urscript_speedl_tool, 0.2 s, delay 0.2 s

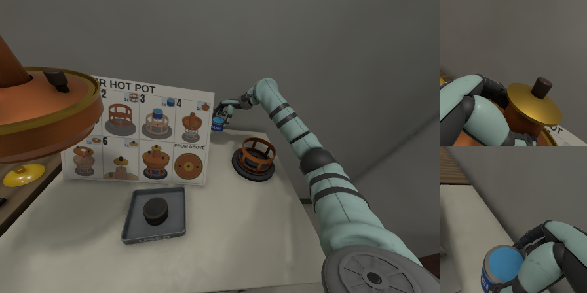R 45 311 518, -36 88 -30, -64 0 77, 35, tips 13 6 105, 13 71 106, 6 37 55. L -265 62 185, 59 34 73, 78 0 -63, 44, tips 12 -10 104, 17 -66 105, 3 -67 105. Base. Head -32 26. Camera 425, 11 65 75, 99 -16 0

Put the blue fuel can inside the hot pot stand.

speedl(in_tool([0.016, -0.206, -0.112, -0.08, 0.01, 0.19]), a=5) # right
rq_move(191) # right
set_thumb([0.000, 0.000, 0.000]) # right
set_index([0.000, 0.000, 0.000]) # right
set_middle([0.000, 0.000, 0.000]) # right
speedl(in_tool([0.000, 0.000, 0.000, 0.00, 0.00, 0.00]), a=5) # left
rq_move(164) # left
set_thumb([0.000, 0.000, 0.000]) # left
set_index([0.000, 0.000, 0.000]) # left
set_middle([0.000, 0.000, 0.000]) # left
set_base([0.000, 0.000, 0.00])
set_head([0.00, 0.00])
